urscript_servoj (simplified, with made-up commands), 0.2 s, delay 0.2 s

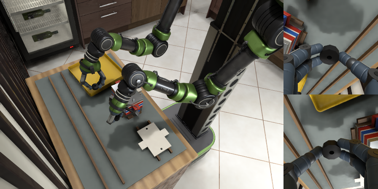R joints -4 13 111 0 -84 -164, 583 -166 994, 2 18 -98, -99 15 1, 23, tips 0 -21 145, 12 19 146, -12 20 146. L joints -24 17 106 -24 -89 -133, 580 35 995, 7 -15 -99, 89 45 -1, 24, tips 0 20 145, 12 -21 146, -12 -20 147. Torso joints 667. Base. Camera 784 466 1783, -37 -48 -80, -84 54 6
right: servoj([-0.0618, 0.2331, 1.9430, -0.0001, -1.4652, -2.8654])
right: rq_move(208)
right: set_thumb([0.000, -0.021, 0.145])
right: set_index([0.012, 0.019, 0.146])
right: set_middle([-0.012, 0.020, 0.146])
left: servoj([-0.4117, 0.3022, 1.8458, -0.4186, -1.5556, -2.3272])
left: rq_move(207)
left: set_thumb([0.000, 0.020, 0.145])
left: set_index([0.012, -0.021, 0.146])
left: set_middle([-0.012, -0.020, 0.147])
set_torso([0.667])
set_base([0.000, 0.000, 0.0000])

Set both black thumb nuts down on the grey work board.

right: servoj([-0.0546, 0.1767, 1.7226, -0.0046, -1.1793, -2.8655])
right: rq_move(238)
right: set_thumb([0.000, -0.010, 0.141])
right: set_index([0.012, 0.012, 0.143])
right: set_middle([-0.012, 0.010, 0.143])
left: servoj([-0.3877, 0.2455, 1.6293, -0.4260, -1.2905, -2.2308])
left: rq_move(237)
left: set_thumb([0.000, 0.009, 0.141])
left: set_index([0.012, -0.010, 0.143])
left: set_middle([-0.012, -0.011, 0.144])
set_base([0.000, 0.000, -0.0001])
